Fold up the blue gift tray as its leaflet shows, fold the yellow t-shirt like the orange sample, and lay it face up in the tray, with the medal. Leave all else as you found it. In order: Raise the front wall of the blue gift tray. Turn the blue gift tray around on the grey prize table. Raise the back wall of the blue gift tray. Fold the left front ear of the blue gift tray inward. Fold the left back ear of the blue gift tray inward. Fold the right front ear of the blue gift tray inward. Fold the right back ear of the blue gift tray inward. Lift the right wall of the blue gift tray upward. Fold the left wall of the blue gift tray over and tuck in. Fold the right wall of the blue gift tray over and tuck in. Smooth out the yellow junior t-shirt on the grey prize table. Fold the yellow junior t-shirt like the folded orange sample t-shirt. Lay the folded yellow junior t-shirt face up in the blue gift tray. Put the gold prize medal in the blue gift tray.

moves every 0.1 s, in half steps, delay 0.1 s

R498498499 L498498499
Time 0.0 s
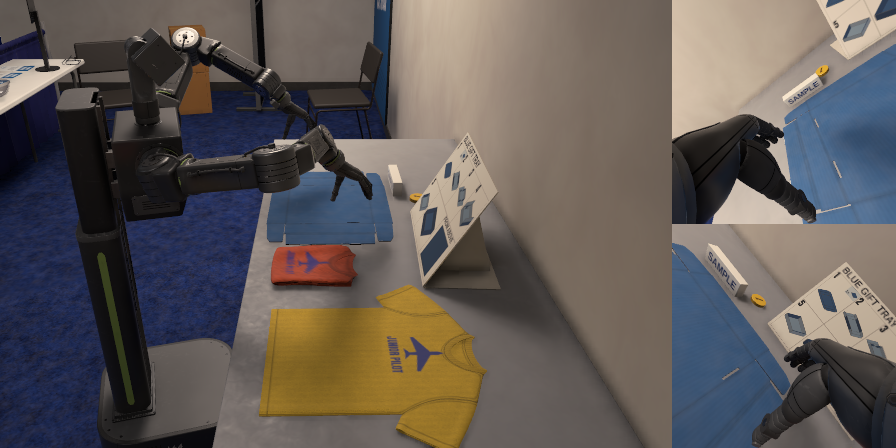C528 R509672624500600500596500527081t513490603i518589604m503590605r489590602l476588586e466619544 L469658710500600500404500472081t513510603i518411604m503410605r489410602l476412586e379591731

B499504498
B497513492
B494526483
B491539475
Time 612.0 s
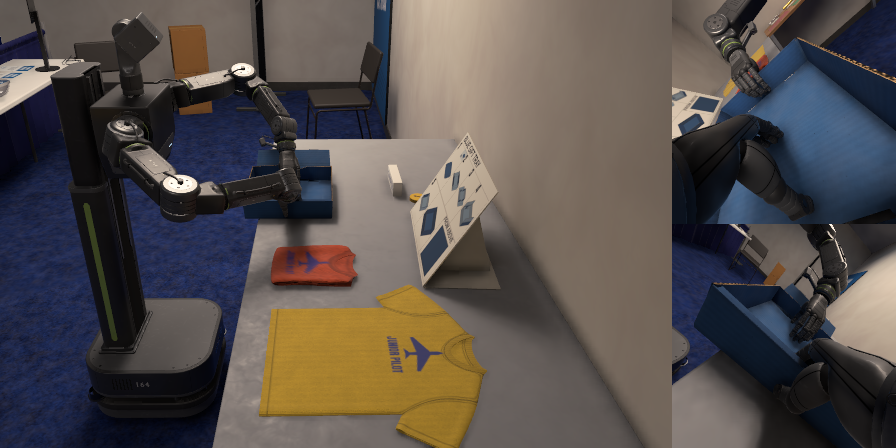C528 R462697646499598520498480598003t513536602i517551605m503552605r489552602l476553592e403652576 L458698699501600498481502598081t514505603i518411604m504410606r490410602l477412586e415629780

R502498504490504500500
R501498506487502500500
R501500506487502500500
R499500507487502500500
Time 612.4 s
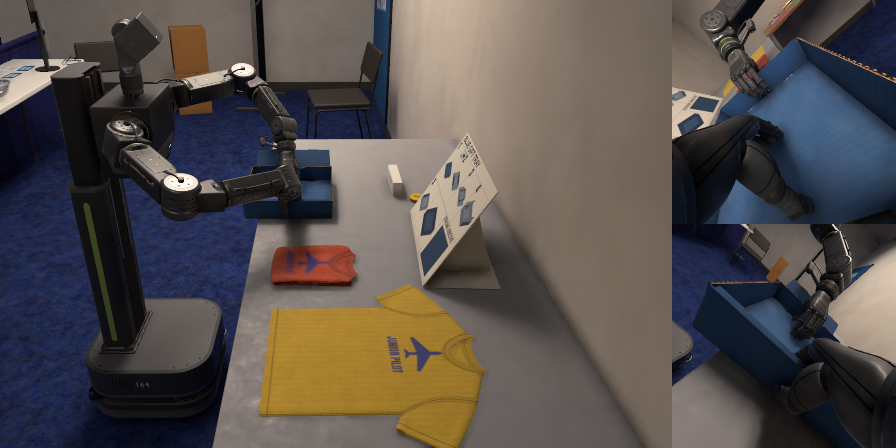C528 R462697646500599515499485599003t513535602i517551605m503551605r489552602l476552592e404651576 L458698699501600498481502598081t514505603i518411604m503410605r490410602l477412586e415629780

R499500507487502500500t504526484i500484493
R499502507486502498500
R499502507486500498500
R499504507486500498500t505527484i499486494l501496499
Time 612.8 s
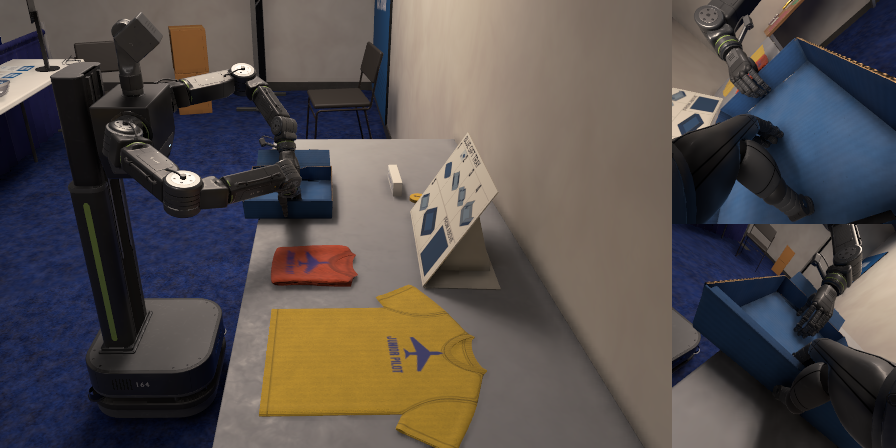C528 R462697646500600507499493600004t513534602i518550605m503551604r489552601l477551592e405649577 L458698699501600498481502598081t514506603i518411604m503411605r490410602l477412586e415629780

R501504506486500501500 L499522504
R499506507486502501500e514484509
R501506506489502501500
R501506506
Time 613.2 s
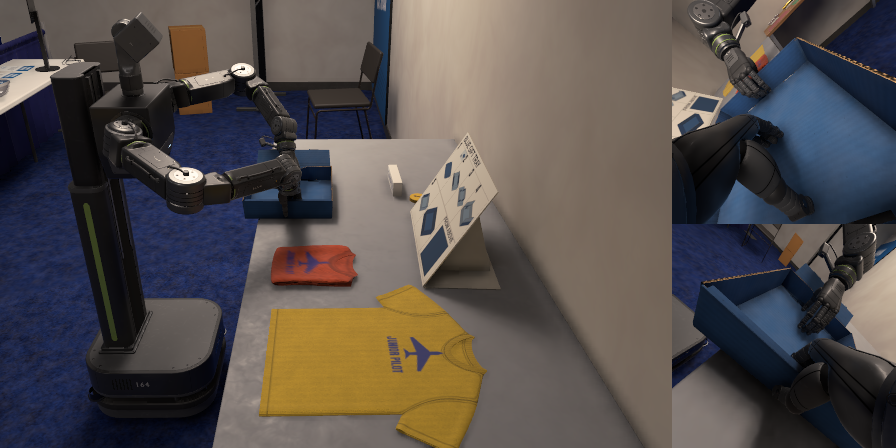C528 R462697646501600498499502600004t513534602i518550605m503550604r489551601l477550592e407647578 L458698699501600498481502598081t514506603i518411604m503411605r490410602l477412586e415629780

hold
hold
Lm498500502
Rt504529483m500494497r500499500l500497499
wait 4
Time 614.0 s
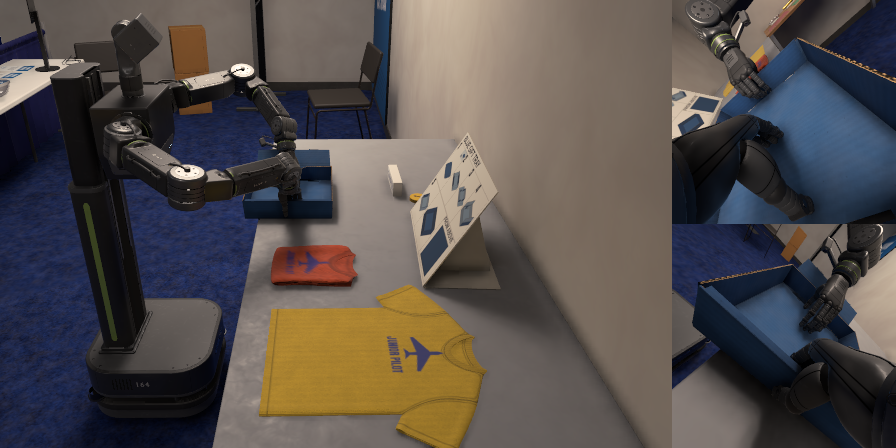C528 R462697646501600495499505600004t513534602i518550604m503550604r489551601l476549591e408646579 L458698699501600498481502598081t514506603i518411604m503410605r490410602l477412586e415629780

hold
hold
hold
hold
hold
Lm498499501
hold
hold
hold
hold
hold
Rt504529482m501495498
hold
hold
Lm499499501
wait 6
Lm498499501
hold
hold
hold
hold
hold
L502500501506502502500
Rt505530482i500487495l501497499 L504478498507504504500
L508456494507504504500t500502501m499499501
L509440489506504502500t498503501e507466482
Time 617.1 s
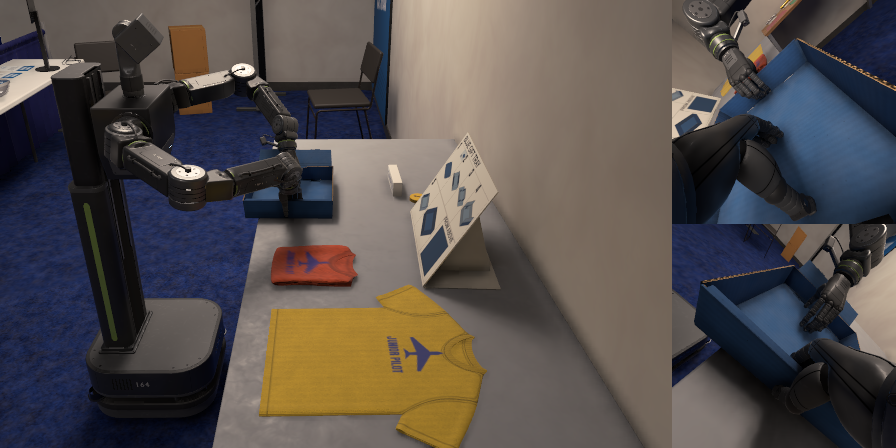C528 R462697647500600495499505600004t514534602i519550605m503551604r489551601l477549591e408646579 L458697699500600500482500598081t516507603i518411604m502409606r490410602l477412586e415629779

L519446480504506501500t497503500m501501499
L531462472502506501500t498502500
L543474463500508500500m501501499
L548478462500508500500m501500500
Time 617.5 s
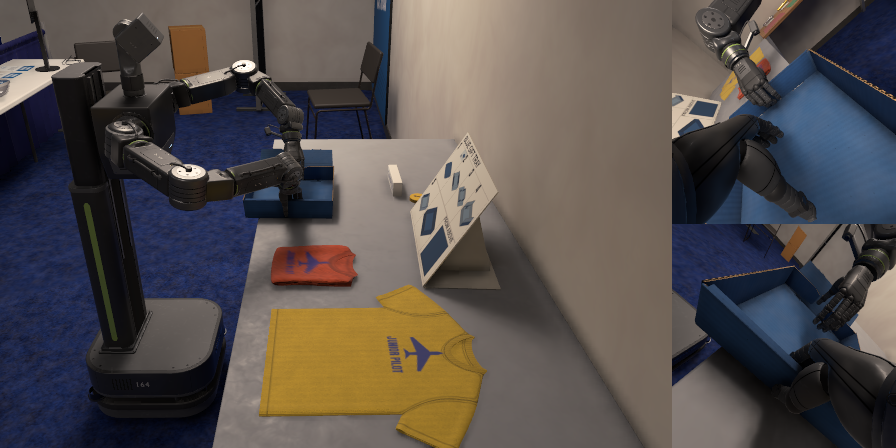C528 R462697647500600495500505600004t514534602i520550605m503551604r489551601l477549591e408646579 L462688696499600502486498599081t513510603i518411604m503410605r490410602l477412586e417625775

L548480462500506500500
L548480462500506500500
L548480462498506499500
L546480460500508497500
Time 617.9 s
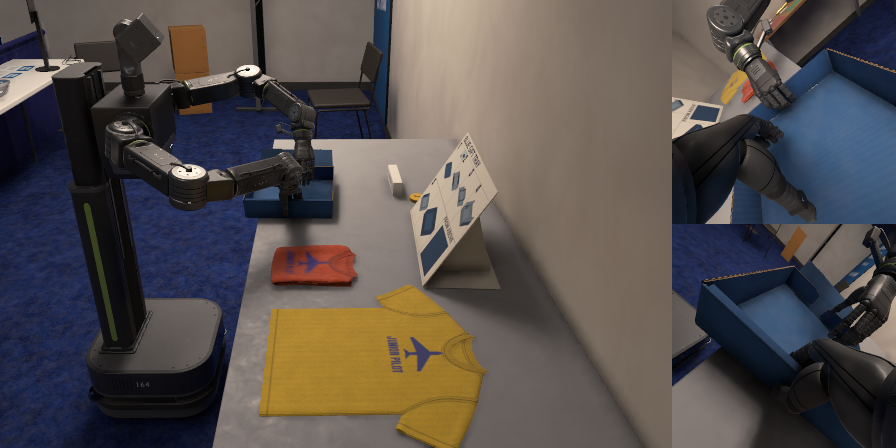C528 R462697647500600495500505600004t514534602i520550605m503551604r489551601l477549591e408646579 L471685689498600502490497599081t513511603i518411604m503410605r490410602l477412586e422627766

L543482458e522504430
L540486455500506500500
L529490449500504500500
L519496443498504499500
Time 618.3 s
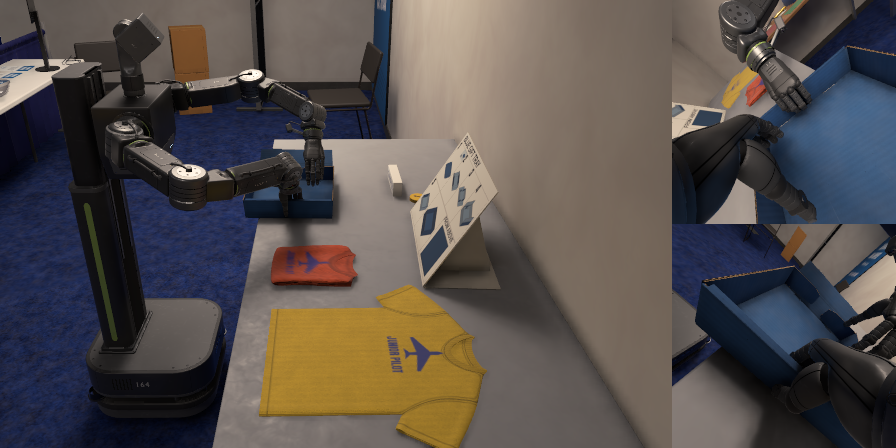C528 R462697647500600495499505600004t514535602i520551605m503551604r489551602l477549591e408646579 L479682681498600502494498600081t513511603i518411604m503410605r490410602l477412586e426628755

L513498438500504497500
L511500436
Rt503529481r501498499 L511502436
L513504438498502499500
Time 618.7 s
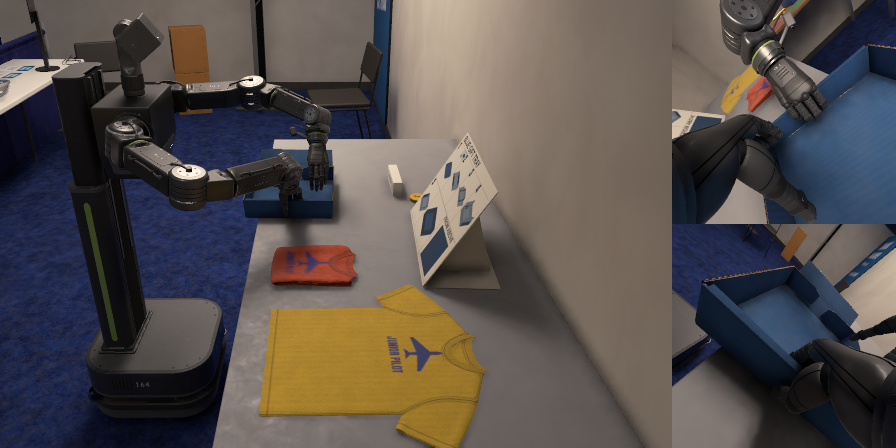C528 R462697647500600496499504600004t514535602i520551605m503551604r489551602l477549591e408646579 L482682670498600502496497600081t513511603i518411604m503410605r490410602l477412586e428630742

L511510446
L507518457500502500500
L502516476
L499510489
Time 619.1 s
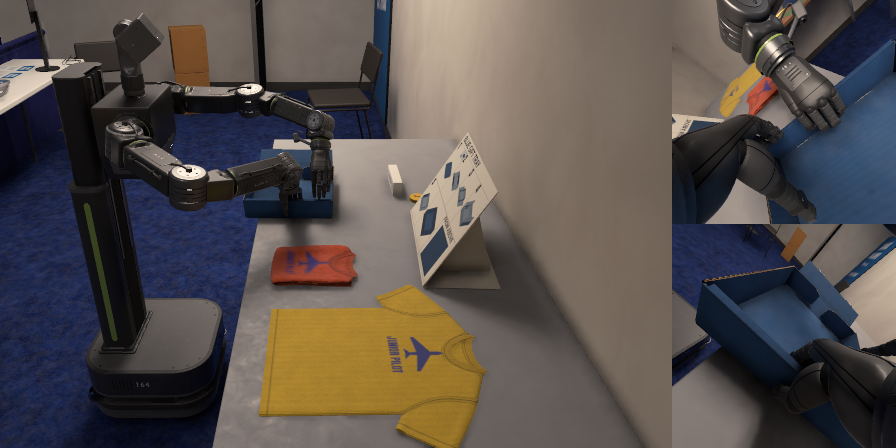C528 R462697647500600496499504600004t514535602i520551605m503551604r489551601l477549591e408646579 L484684661498600502498498600081t513511603i518411604m504411605r490410602l477412586e428634727

hold
hold
hold
L497492500m500498500
L497484500i500498499m500497499
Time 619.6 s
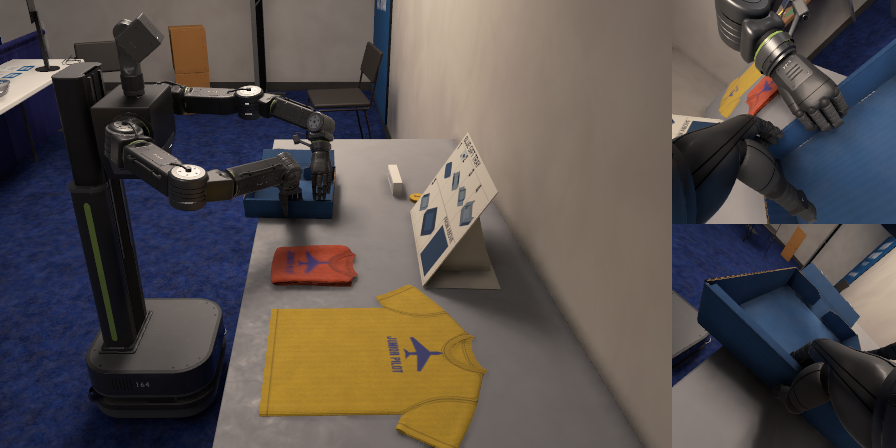C528 R462697647500600496500504600004t514535602i520551605m503551604r489551601l477549591e408646579 L484684660498600502498498600081t513511603i518412604m504412606r490410602l477412586e428635727

L498482496e498502490
Rt502528482i497484493m500494498l501497500 L498490493i500499500e499512486
L497500495m500501500e500514487
L497504497e499508492
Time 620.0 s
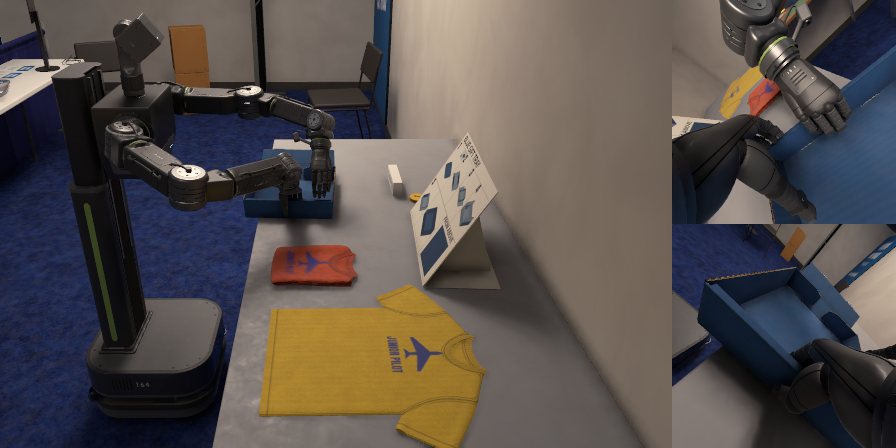C528 R462697647500600496500504600004t514535602i519551605m503551604r489551601l477549591e408646579 L484682659498600502498498600081t513511603i518410603m504409605r490410602l477412586e428635726

hold
hold
hold
hold
L497502503
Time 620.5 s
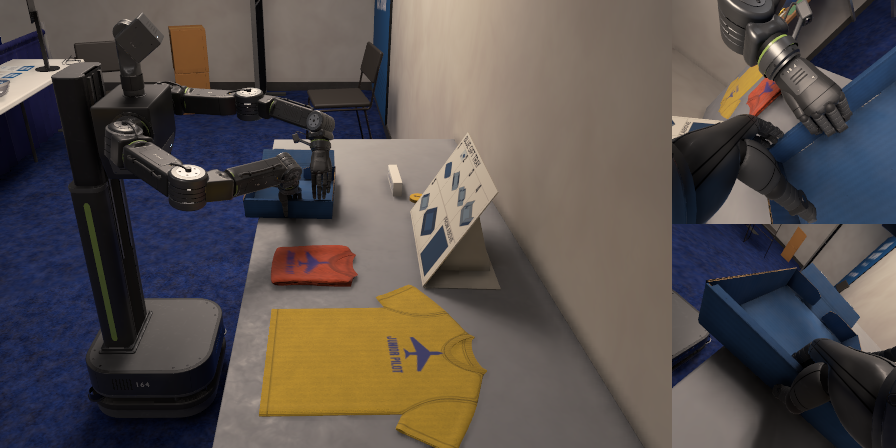C528 R462697647500600496499504600004t513535602i517551605m503551604r489551601l477549592e408646579 L484683659499600502498498600081t513511603i518410604m504410605r490410602l477412586e428635725

L497508503
L497514503
L497516503
L497520503m500500501
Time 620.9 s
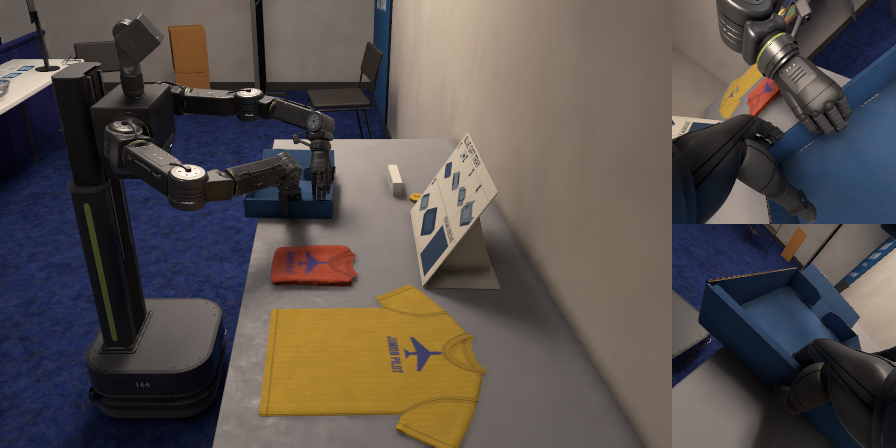C528 R462697647501600496499504600004t513535602i517551605m503551604r489551601l477549592e408646579 L484684659499600501497499600081t513511603i518410604m504410604r490410602l477412586e428636726

hold
hold
L499518502m499501502
Lm499501503
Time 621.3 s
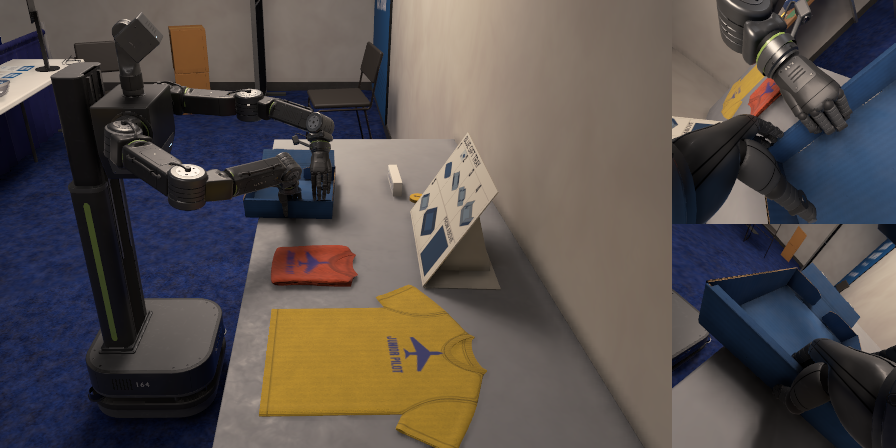C528 R462697647501600496500504600004t513535602i517551605m503551604r489551601l476549592e408646579 L484684659499600499497501600081t513511603i518410604m504410604r490410602l477412586e428637726

L499520502
hold
Lm499502503
Lm498502503
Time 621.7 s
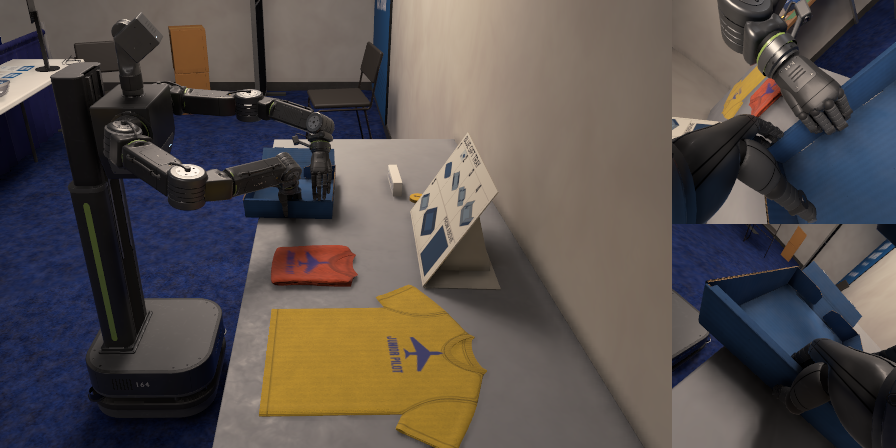C528 R462697647501600495500505600004t513535602i517551605m503551604r489551601l476549592e408646579 L484684659500600499498501600081t513511603i518410604m504409604r490410602l477412586e428637726

Lm498503503
hold
Ri500483493r500499500
Lm497504502
